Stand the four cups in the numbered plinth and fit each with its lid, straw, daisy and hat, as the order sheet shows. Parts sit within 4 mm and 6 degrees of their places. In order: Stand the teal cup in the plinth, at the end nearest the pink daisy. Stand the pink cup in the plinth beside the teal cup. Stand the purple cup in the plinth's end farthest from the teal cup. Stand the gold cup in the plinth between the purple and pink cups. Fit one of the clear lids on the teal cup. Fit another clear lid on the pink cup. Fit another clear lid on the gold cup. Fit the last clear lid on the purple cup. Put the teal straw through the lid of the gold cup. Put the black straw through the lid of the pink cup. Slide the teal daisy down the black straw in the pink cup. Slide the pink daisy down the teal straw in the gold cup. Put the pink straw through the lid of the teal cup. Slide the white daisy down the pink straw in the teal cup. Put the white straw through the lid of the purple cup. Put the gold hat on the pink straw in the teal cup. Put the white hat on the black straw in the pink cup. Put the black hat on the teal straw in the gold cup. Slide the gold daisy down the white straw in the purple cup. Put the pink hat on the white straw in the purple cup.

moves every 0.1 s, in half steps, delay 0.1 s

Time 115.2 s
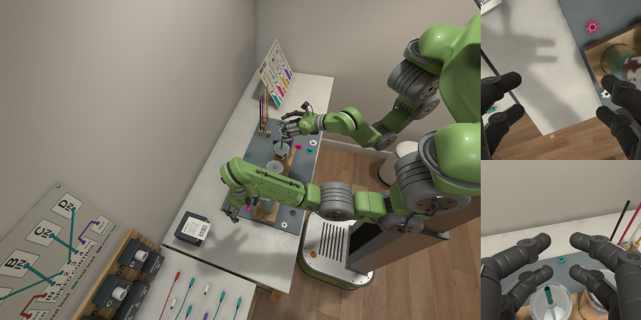C554 R530664414427548549555498583017t518483647i518517647m482516646r482484647e631684405 L485695334500600500573500568076t518546646i518454647m482454646r482546647e557655320

R475524605501506502500
R474530607501506502500
R474530607501506502500
R472526610501508502500
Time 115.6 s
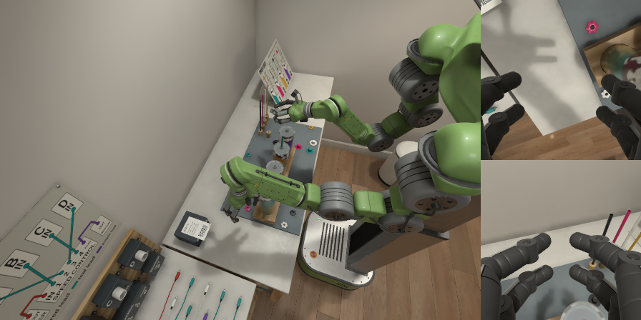C554 R523668438429547552558499581017t518483647i518517647m482516646r482484647e628686405 L485695334500600500573500568076t518546646i518454647m482454646r482546647e557655320

R472526610499508503500
R472528608499508503500
R476530600500506500500
R482530588500506500500
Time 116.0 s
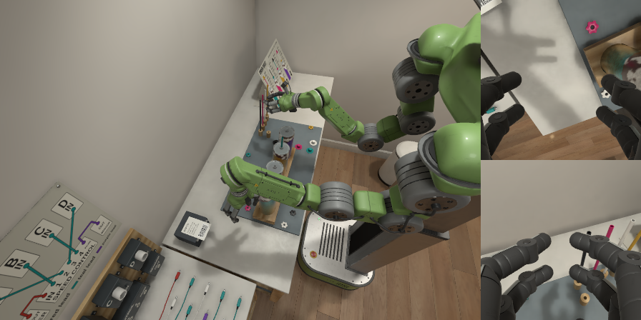C554 R518673458431547555562500578017t518483647i518517647m482516646r482484647e622687407 L485695334500600500573500568076t518546646i518454647m482454646r482546647e558655320

R490524568
R495518544501502502500
R499510521
R502504506
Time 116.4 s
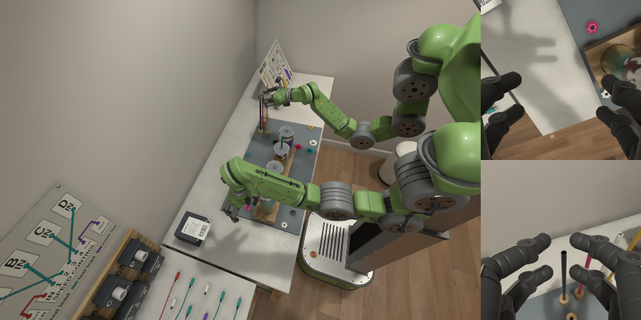C554 R514678474432547557564500577017t518483647i518517647m482516646r482484647e617688411 L485695334500600500573500568076t518546646i518454647m482454646r482546647e558655320

hold
hold
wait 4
R501498497
hold
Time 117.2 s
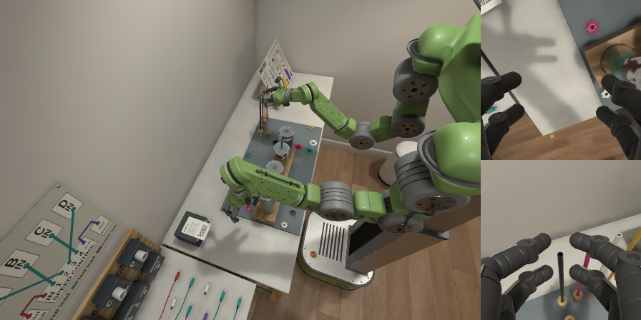C554 R514679474432547557564500577017t518483647i518517647m482516646r482484647e618688411 L485695334500600500573500568076t518546646i518454647m482454646r482546647e558655320

hold
hold
R494506506
R487514513
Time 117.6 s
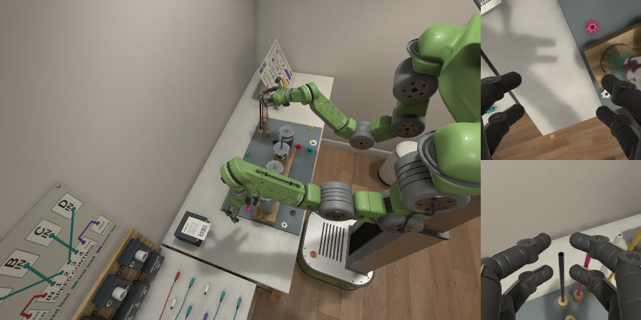C554 R514679474432547557564500577017t519483647i518517647m482516646r482484647e617688411 L485695334500600500573500568076t518546646i518454647m482454646r482546647e558655320

R487530513
R494544506
R499550503
R502544499
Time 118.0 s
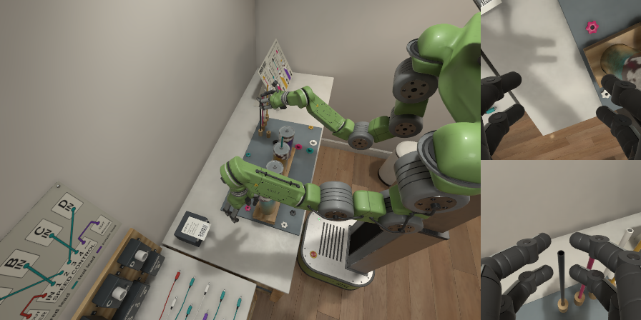C554 R511687476433547557564500577017t518483647i518517647m482516646r482484647e618689411 L485695334500600500573500568076t518546646i518454647m482454646r482546647e558655320

R504530499
R503518497
R502508499
hold
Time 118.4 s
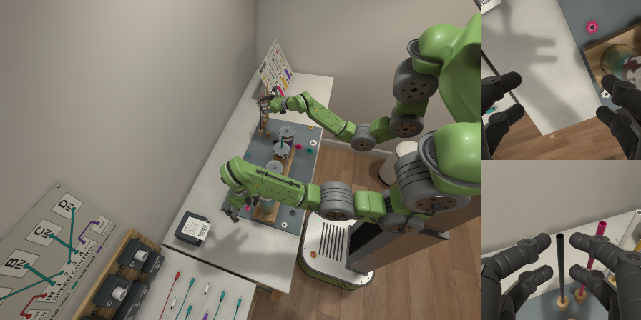C554 R512692476432547557564500577017t519483647i518517647m482516646r482484647e619690410 L485695334500600500573500568076t518546646i518454647m482454646r482546647e558655320

hold
hold
Rt500506500i500494500m500496500r500505500
hold
Rt500506500i500494500m500496500r500505500
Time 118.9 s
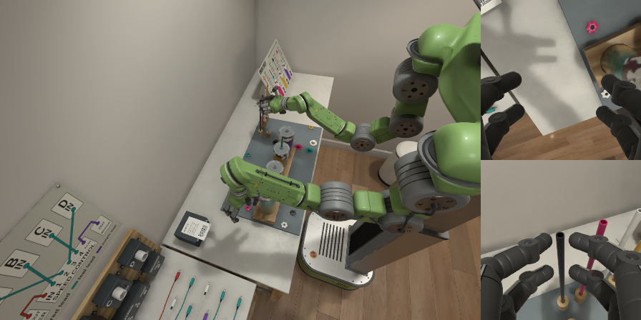C554 R512692476432547557564500577012t519486647i518514647m482515646r482485647e619690410 L485695334500600500573500568076t518546646i518454647m482454646r482546647e558655320

Rt500506500i500494500m500495500r500505500
Rt500506500i500494500r500505500
Rt500501499i500499499m500495500r500505500
Rm500495500r500505500
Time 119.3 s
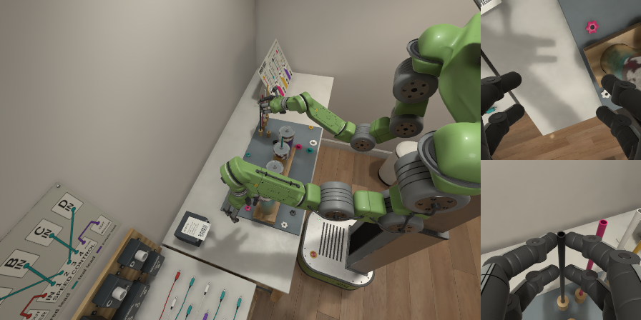C554 R512692476432547557564500577004t519491648i518511648m482510646r482491647e619690410 L485695334500600500573500568076t518546646i518454647m482454646r482546647e558655320

Rm500495500
Rt500506498i500492498m500497498r500504498
Rt500510497i500488496m500493496r500509495
Rt500511496i500485494m500490494r500512494
